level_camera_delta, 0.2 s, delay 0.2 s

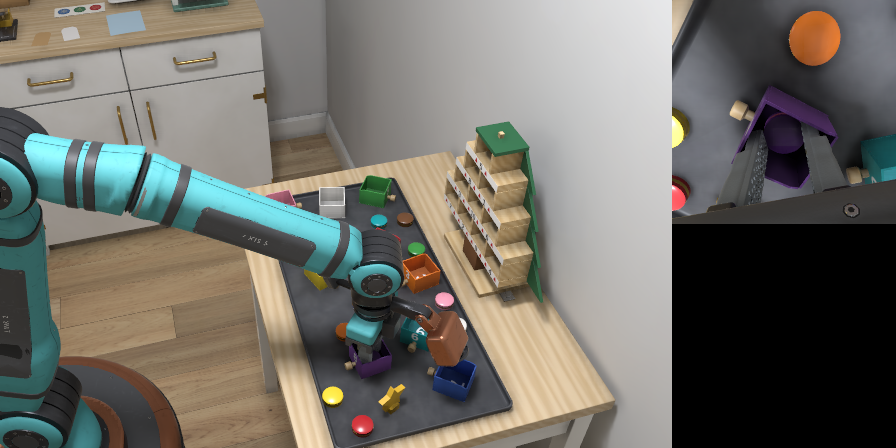R 52 1017 766, -1 100 0, 44 0 90, 30. Camera 1050, -1 68 73, 100 1 0

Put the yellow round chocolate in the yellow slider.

R499456499499499500499
